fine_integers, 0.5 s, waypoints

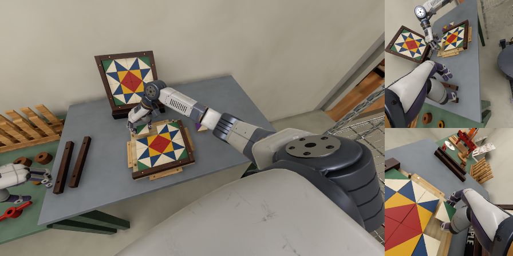R 605 -92 860, 0 0 -100, 30 95 0, 49, tips 15 14 124, 24 78 125, 7 79 125, -10 43 56, -22 42 51. L 479 270 961, 0 1 -100, -26 97 1, 38, tips 15 -20 125, 24 -74 125, 6 -73 125, -10 -40 66, -21 -39 59. Base. Head -35 52. Camera 112 -42 1433, 50 -35 -79, -57 -82 0
60503,-9249,86032,-4795,-31044,18,4924,1531,1424,12429,2370,7842,12529,672,7855,12515,-989,4299,5575,-2210,4168,5073,47941,27026,96135,4060,-31150,-105,3809,1477,-2029,12452,2357,-7364,12531,620,-7311,12495,-971,-4012,6588,-2094,-3881,5949,0,0,0,-6029,9155

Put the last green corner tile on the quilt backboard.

60573,-9309,83459,-4655,-31021,-165,3475,1617,2827,12247,2345,7099,12467,644,7105,12357,-998,4320,5567,-2149,4182,5137,47926,27050,96134,4062,-31151,-107,3813,1488,-2016,12454,2354,-7368,12529,617,-7315,12491,-976,-4022,6588,-2068,-3871,5950,-4,-16,0,-6012,9156
